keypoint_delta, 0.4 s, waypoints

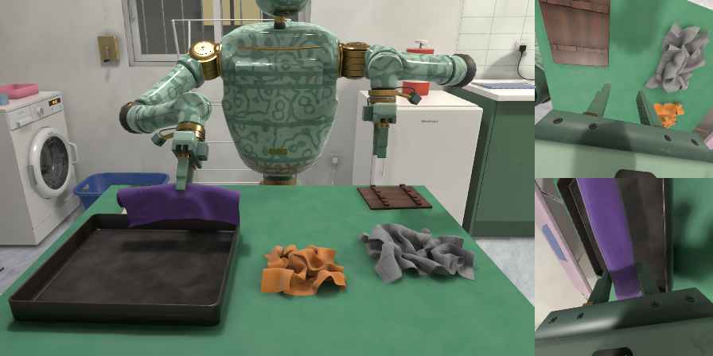R -191 354 860, -5 75 -65, 4 66 75, 42. L 279 307 988, -1 99 -17, -6 -17 -98, 46. Base. Camera 479, 0 36 93, 100 1 0

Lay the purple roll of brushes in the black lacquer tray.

R459510460502503503502497497 L500499499499501501499500501 B500500500
